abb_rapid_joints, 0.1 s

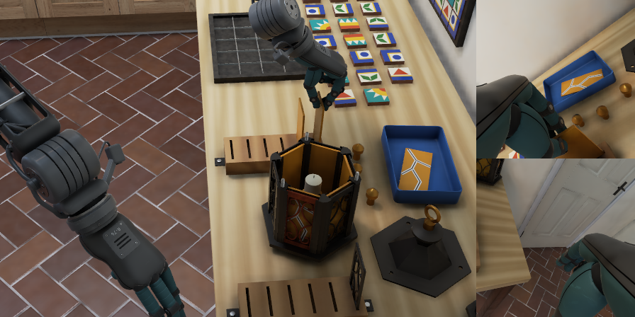R joints -45 15 0 119 13 -35 -4, 265 -260 1005, 1 0 -100, 98 17 1, 96, tips 15 -12 123, 21 106 124, 4 106 125, -13 107 122. L joints -60 14 -14 112 125 53 -72, 86 288 952, 0 0 -100, -59 -81 0, 0, tips 15 -35 124, 24 -49 125, 6 -49 125, -10 -41 62. Torso joints 700. Base. Camera 733 -499 1752, -55 47 -69, 65 76 0
T_ROB_R: MoveAbsJ [-45.4,14.5,-0.1,119.0,13.4,-35.5,-4.2], vmax, fine, tool0;
T_ROB_R: g_MoveTo 96.0;
T_ROB_R: Set_thumb [14.9,-12.0,123.1];
T_ROB_R: Set_index [21.1,105.7,124.2];
T_ROB_R: Set_middle [3.9,106.3,125.3];
T_ROB_R: Set_ring [-12.5,106.7,121.6];
T_ROB_L: MoveAbsJ [-60.1,13.9,-14.4,112.1,125.4,53.3,-72.3], vmax, fine, tool0;
T_ROB_L: g_MoveTo 0.0;
T_ROB_L: Set_thumb [15.2,-34.8,124.0];
T_ROB_L: Set_index [23.5,-49.0,125.0];
T_ROB_L: Set_middle [5.7,-49.1,124.9];
T_ROB_L: Set_ring [-9.8,-40.6,62.3];
Set_torso [700.5];
Set_base [0.0,0.0,0.0];

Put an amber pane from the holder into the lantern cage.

T_ROB_L: MoveAbsJ [-63.5,15.1,-13.8,117.2,126.4,54.6,-73.7], vmax, fine, tool0;
T_ROB_L: Set_thumb [16.4,-50.1,119.1];
T_ROB_L: Set_index [21.3,-41.4,122.0];
T_ROB_L: Set_middle [5.2,-41.4,120.8];
T_ROB_L: Set_ring [-9.8,-40.6,60.1];
Set_base [0.0,-0.1,0.0];
